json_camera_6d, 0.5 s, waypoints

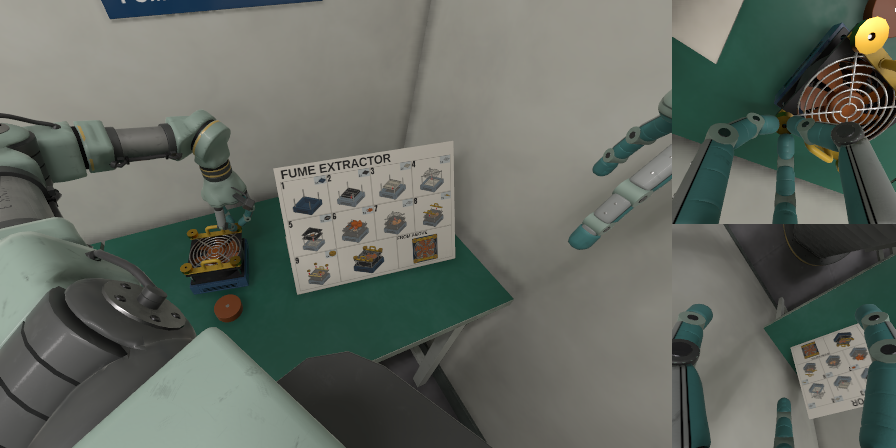R 307 -11 303, 0 69 72, -79 -45 43, 142, tips 0 -82 147, 71 41 147, -71 41 147. L -247 -2 745, 0 69 72, -17 71 -68, 11, tips 0 12 144, 11 -8 146, -13 -5 145. Base. Head 38 46. Camera 645, 0 -69 -72
{"right": {"position": [0.307, -0.011, 0.303], "rotation": [-0.618, 0.567, -0.545, -0.786, -0.446, 0.427], "gripper": 0.142, "thumb": [0.000, -0.082, 0.147], "index": [0.071, 0.041, 0.147], "middle": [-0.071, 0.041, 0.147]}, "left": {"position": [-0.247, -0.002, 0.745], "rotation": [0.985, 0.122, -0.118, -0.170, 0.715, -0.679], "gripper": 0.011, "thumb": [0.000, 0.012, 0.144], "index": [0.011, -0.008, 0.146], "middle": [-0.013, -0.005, 0.145]}, "base": [0.000, 0.000, 0.000], "head": [0.663, 0.804]}

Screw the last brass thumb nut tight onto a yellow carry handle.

{"right": {"position": [0.307, -0.010, 0.303], "rotation": [-0.618, 0.566, -0.545, -0.786, -0.447, 0.427], "gripper": 0.142, "thumb": [0.000, -0.082, 0.147], "index": [0.071, 0.041, 0.147], "middle": [-0.071, 0.041, 0.147]}, "left": {"position": [-0.246, -0.002, 0.744], "rotation": [0.908, -0.301, 0.292, 0.419, 0.652, -0.632], "gripper": 0.022, "thumb": [0.000, 0.021, 0.146], "index": [0.018, -0.010, 0.146], "middle": [-0.018, -0.010, 0.146]}, "base": [0.000, 0.000, 0.000], "head": [0.663, 0.804]}
